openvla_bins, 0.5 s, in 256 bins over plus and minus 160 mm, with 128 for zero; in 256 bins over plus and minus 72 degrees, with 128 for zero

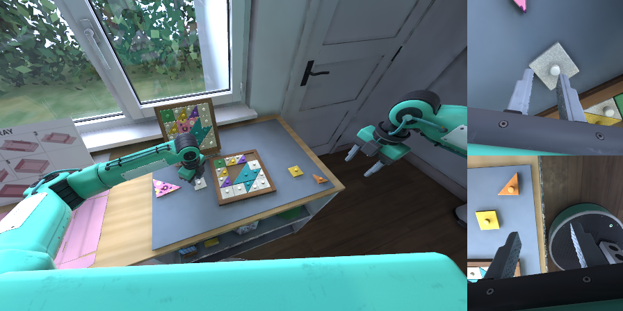R 415 32 516, 0 66 75, 43 67 -60, 60. L -163 105 669, -6 64 77, 42 -68 60, 28. Base. Head -2 49. Camera 1402, 0 -66 -75

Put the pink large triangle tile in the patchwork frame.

128 128 128 128 128 128 140 31 138 128 126 132 125 65 128 128 128 128 128
